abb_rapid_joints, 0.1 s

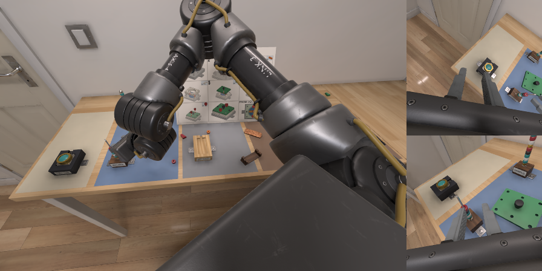R joints 110 8 -112 131 -68 -55 7, 520 -9 107, 76 38 -53, 45 -89 0, 29. L joints 143 39 -117 134 -69 -8 1, 520 263 257, 69 -1 -73, 0 -100 1, 30. Torso joints 657. Base. Head -35 48. Camera 111 -42 491, 54 -39 -74, -58 -82 0
T_ROB_R: MoveAbsJ [109.8,7.6,-112.3,131.2,-68.0,-55.1,6.5], vmax, fine, tool0;
T_ROB_R: g_MoveTo 29.3;
T_ROB_L: MoveAbsJ [143.4,39.4,-116.8,133.7,-69.5,-8.1,1.2], vmax, fine, tool0;
T_ROB_L: g_MoveTo 30.0;
Set_torso [656.7];
Set_base [0.0,0.0,0.0];
Set_head [-35.4,48.3];

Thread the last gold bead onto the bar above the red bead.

T_ROB_R: MoveAbsJ [107.4,16.3,-112.0,124.7,-60.8,-51.1,-7.1], vmax, fine, tool0;
T_ROB_R: g_MoveTo 25.3;
T_ROB_L: MoveAbsJ [143.5,39.5,-116.8,133.7,-69.5,-8.0,1.1], vmax, fine, tool0;
Set_base [-0.1,0.0,0.0];
